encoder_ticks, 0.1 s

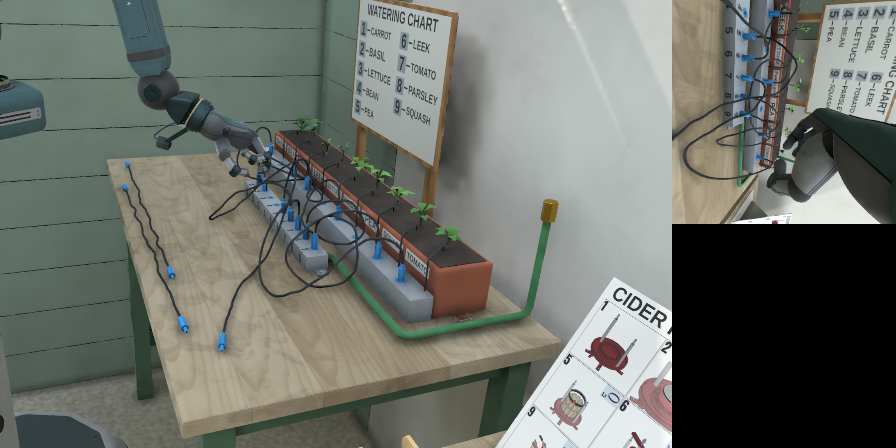R joints 63 36 131 -46 -64, 278 -486 1027, -24 -74 -64, 95 -30 -1, 10, tips 17 30 106, 17 65 108, 6 44 74. Torso joints 771. Base. Camera -662 -1162 1427, 81 43 -39, 49 -87 6
2768,2459,3539,1520,1320,10,17,30,106,17,65,108,6,44,74,771,0,0,2048

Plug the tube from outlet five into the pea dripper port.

2853,2492,3514,1517,1334,9,17,30,106,17,65,108,6,44,74,771,0,0,2048
